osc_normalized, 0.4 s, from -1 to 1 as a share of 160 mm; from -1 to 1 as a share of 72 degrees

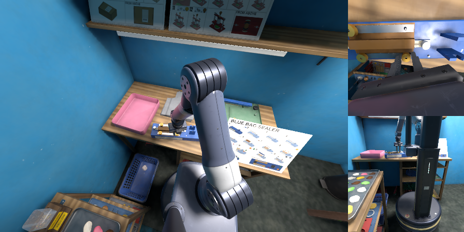R 357 236 868, 0 0 -100, 42 -91 0, 30. Base. Head 14 56. Camera 10 172 1605, 54 13 -83, 24 -97 0

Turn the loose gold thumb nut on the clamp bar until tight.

[-0.002, -0.005, -0.002, 0.002, 0.001, -0.697, 1.00, 0.000, 0.000, 0.000, 0.000, 0.000]
